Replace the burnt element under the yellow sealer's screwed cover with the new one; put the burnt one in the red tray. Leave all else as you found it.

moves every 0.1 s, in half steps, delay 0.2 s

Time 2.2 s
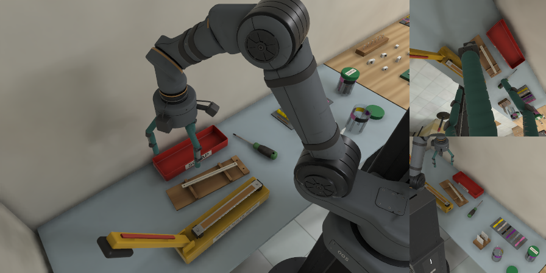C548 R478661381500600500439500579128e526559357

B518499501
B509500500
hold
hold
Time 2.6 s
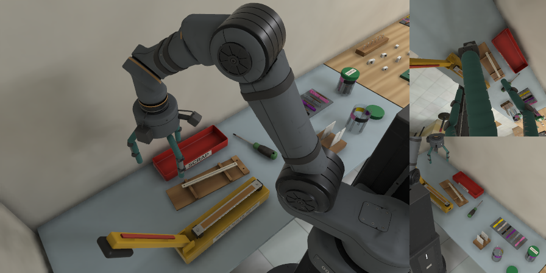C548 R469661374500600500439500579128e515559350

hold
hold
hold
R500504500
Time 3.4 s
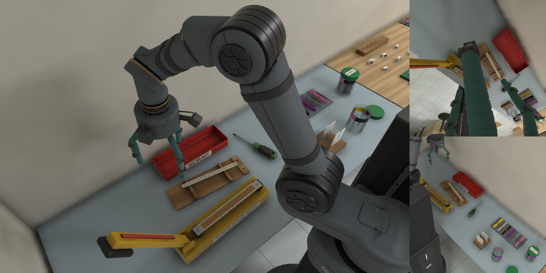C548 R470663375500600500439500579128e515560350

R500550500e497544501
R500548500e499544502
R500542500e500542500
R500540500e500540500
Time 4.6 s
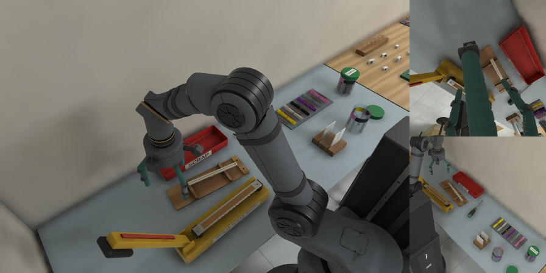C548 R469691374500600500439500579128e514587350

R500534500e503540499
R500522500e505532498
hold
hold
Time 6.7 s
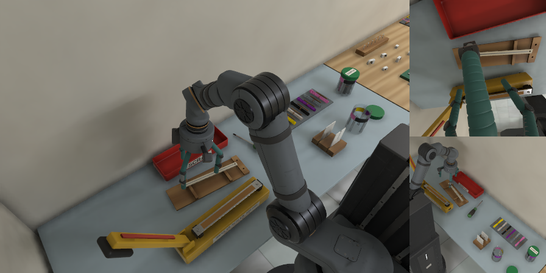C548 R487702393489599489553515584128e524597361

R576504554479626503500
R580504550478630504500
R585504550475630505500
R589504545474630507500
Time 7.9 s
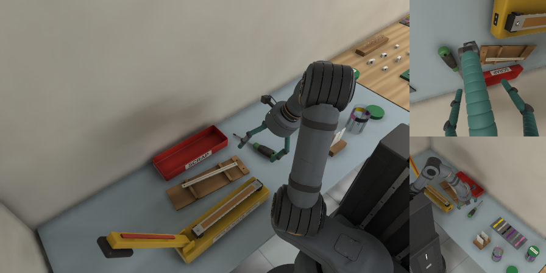C548 R541704420461591514469501405128e558596368

R564500501484572514500
R556500500487562512500
R545500496491548509500
R533500497492536507500
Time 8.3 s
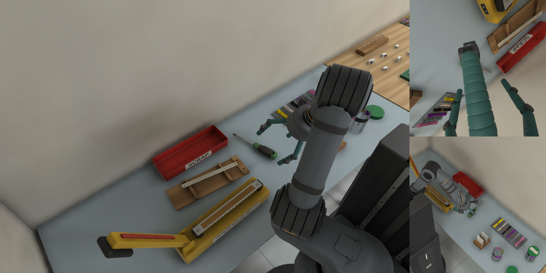C548 R557704421462589526421484441128e565596365

R524502501495524506500
R513502500496512503500
hold
hold
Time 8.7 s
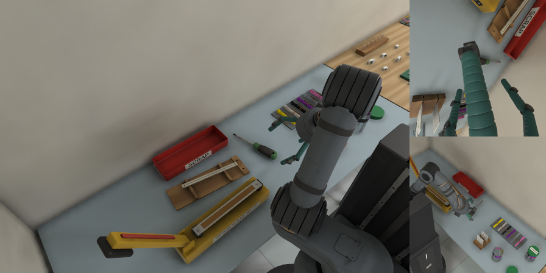C548 R564704421464588531410476463128e568596364

R493506505504498505460e502514501
R488514510509500509460e509518505
R485520512512502513460
R483524516515502514460
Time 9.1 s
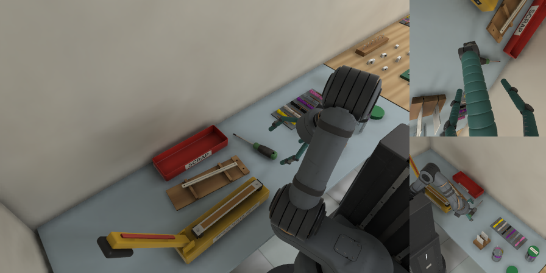C548 R563705421462587532411475463126e569597364

R481526520516500517460
R482526518516500517460
R484526519516502517460
R482526518516502517465
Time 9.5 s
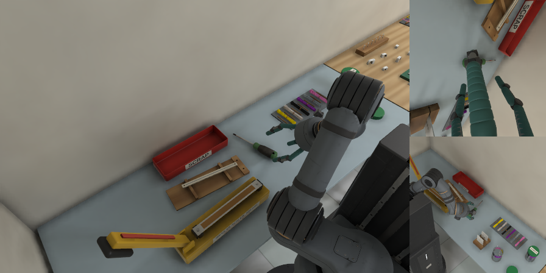C548 R559710425453578541414468460093e574603367

R482526518517502515500
R483526516515502514500
R484528514511502510500
R486528513506500505500
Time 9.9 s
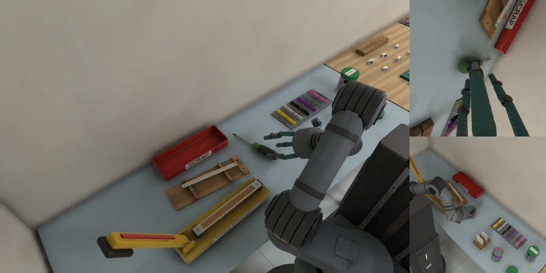C548 R555716429444566550418463457057e581612372

R487526512
R491520509
R495512504
hold
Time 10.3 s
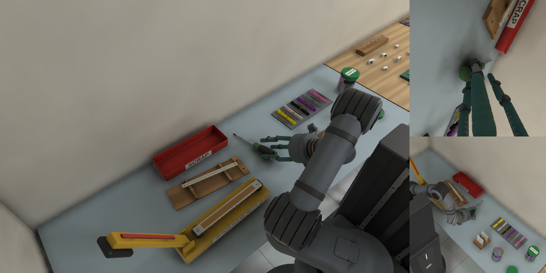C548 R552722431441562552419461456054e583621376

hold
R500500500500500500472
hold
hold
hold
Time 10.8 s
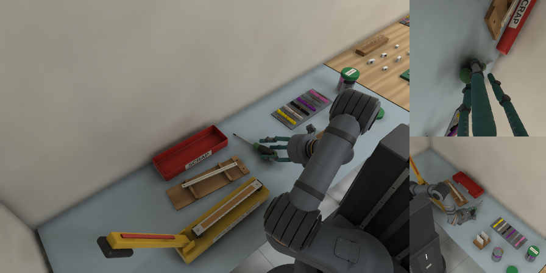C548 R552723432441562553419461456053e583622376

hold
hold
hold
hold
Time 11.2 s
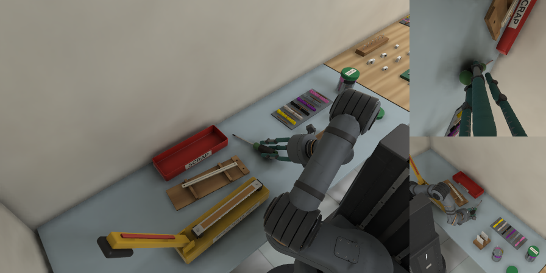C548 R552723432441562552419461456039e583622376

R495478504514486487500
R489454508527470473500
R486440511538456461500
R484434514549446453500
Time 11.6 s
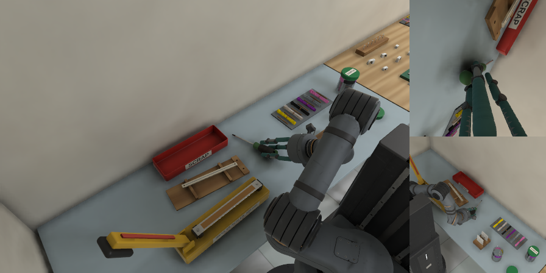C548 R551721432442562553420466451038e582621375

R481434515553438449500
R480436517557434446500
R481440520557434446500
R480444517556436448500
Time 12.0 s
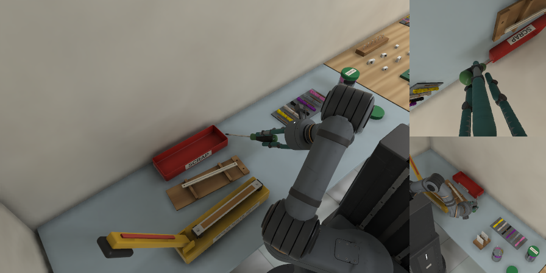C548 R548707435443564551443513419038e573612368

R480446517556434448500
R480450517554434447500
R481458520554434447500
R481464520553434449500
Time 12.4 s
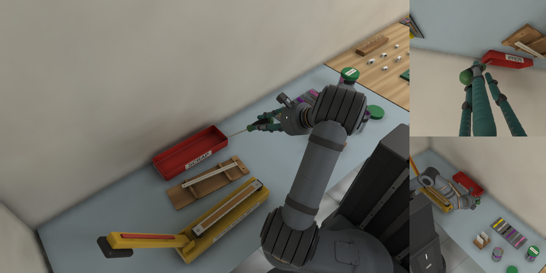C548 R544695439444566550501561421038e565607363

R480476517552434450500
R481488515553432449500
R483502516553432449500
R482508518551434452500
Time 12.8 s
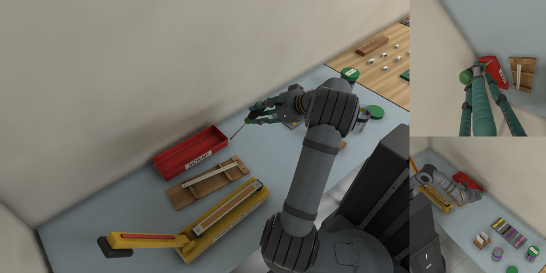C548 R539687443445568549559573466038e561606360

R483514516544442457500
R487518512537454463500
R495518506523472478500
R499514502508490493510
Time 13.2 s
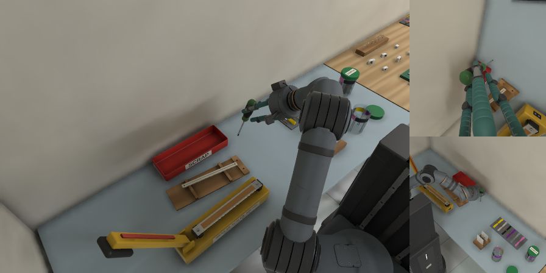C548 R535689446446569548584548526038e559610361

R499508502503498499505
hold
hold
R501500498496500498500
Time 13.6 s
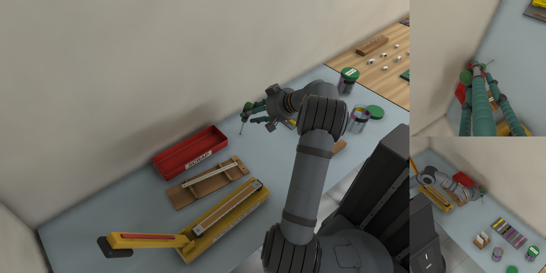C548 R534692447447569548584535542042e558612362

R502502496486500488500
R504502497478500477500
R502502501476500472500
R499504502477500475497
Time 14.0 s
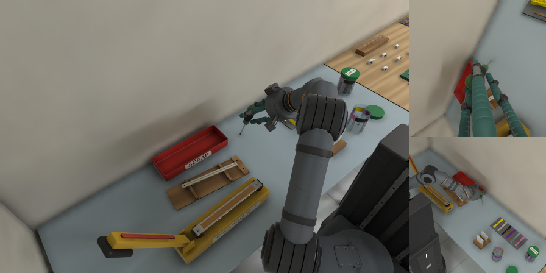C548 R535692446449573545585534540044e557611363

R499504502480502478500
R499506502483502480494
R497506501485500481500
R497504501486500484496
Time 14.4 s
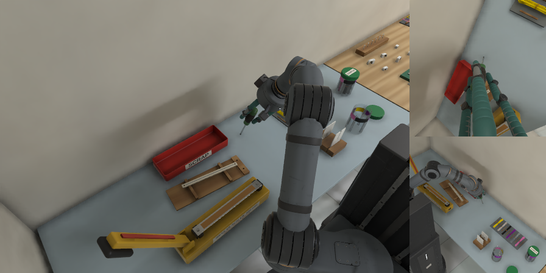C548 R535693447465588531591524535041e551609368

R499504502487500486500
R499504502488500487485
R499504502490500488500
R497502501491500491500
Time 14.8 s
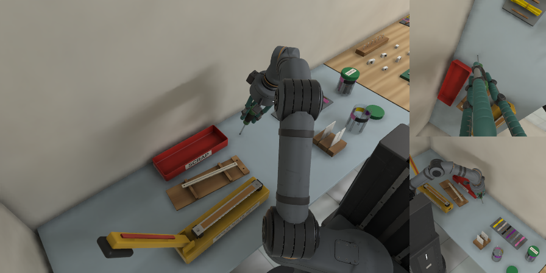C548 R534694447477595521593516533034e547609374

R502504501493500492500
R503504499496500495500
R504506497
hold
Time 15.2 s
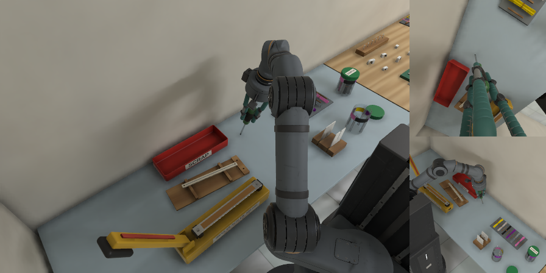C548 R534694447484597516594511532031e545611378

R501506498497500496500
hold
hold
R504488479491528500500
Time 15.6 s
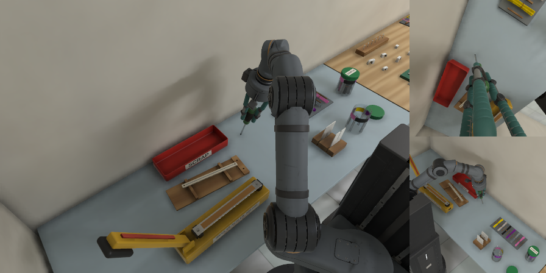C548 R534693447484597515594511532031e545611378

R504468462486560502500
R500446446484586505500
R504436435481604506500
R505438433481612506500
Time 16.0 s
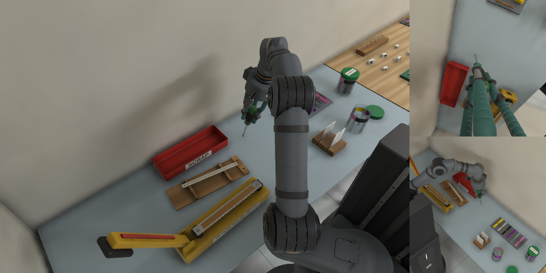C548 R535690444487598513599512510031e544609375

R503446432482612504500
R504456430483614503500
R504464430486616502500
R503470432487616500500
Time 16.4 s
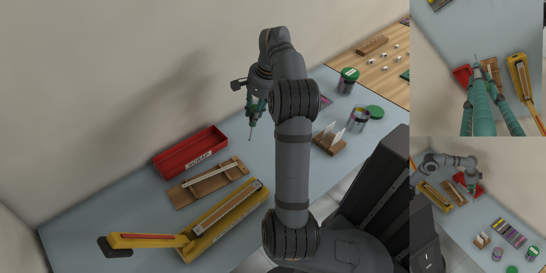C548 R536678430492599509575512435031e542602364

R503476432488614501500
R503482432491614500500
R502484429491616500500
R504490430492616498500
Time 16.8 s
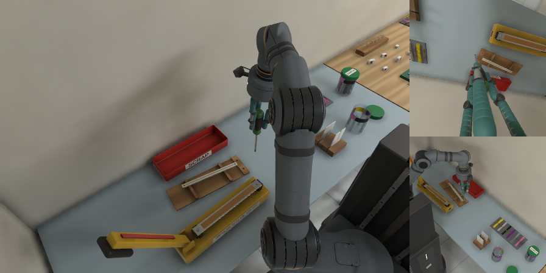C548 R537671415497600505499505400031e541598352

R503496432494616499500
R503500432496616500500
R502504434497612501500
R501506445500596500500
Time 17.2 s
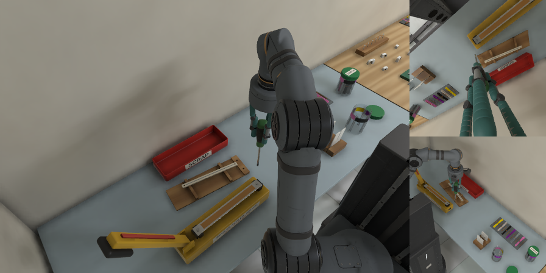C548 R538669400500600501423501437031e540594340

R501504458498574499500
R502502479498542499500
R501502494
hold
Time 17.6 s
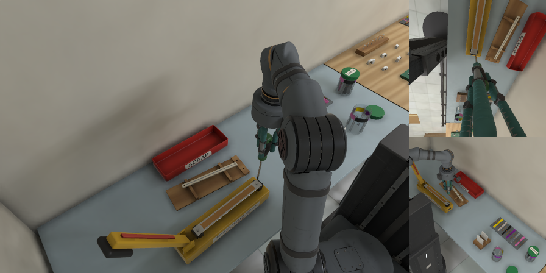C548 R538669388500600501400500503031e541592329

hold
hold
R500508500
R498516499
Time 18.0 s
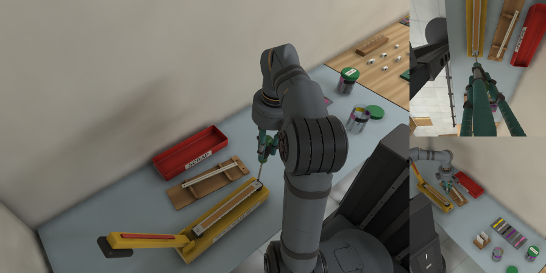C548 R538670387501600500400501509031e541592328

R498518499
R498512499500498500500
R500510500500490500500
R498508499500474500500
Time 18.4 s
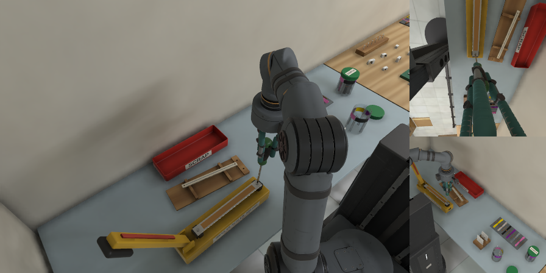C548 R538672387501600500400501509031e541592328

R495508502498436499500
R492508503498400499500
R492506503498382499500
R491506500498380499500
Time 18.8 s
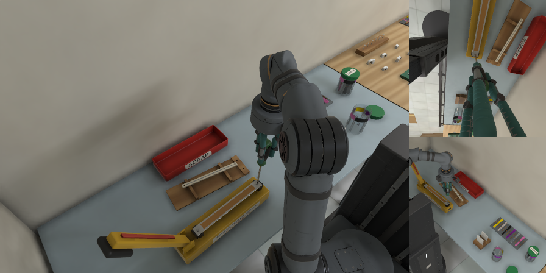C548 R537673387500600501401501485031e540592328

R490506497498380499500
R491506495498378499500
R495506493498380499500
R497506492498390499500
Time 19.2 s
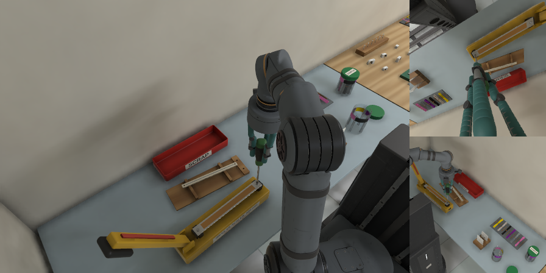C548 R535673388500600501449501414031e540592329

R498508495498428499500
hold
hold
hold
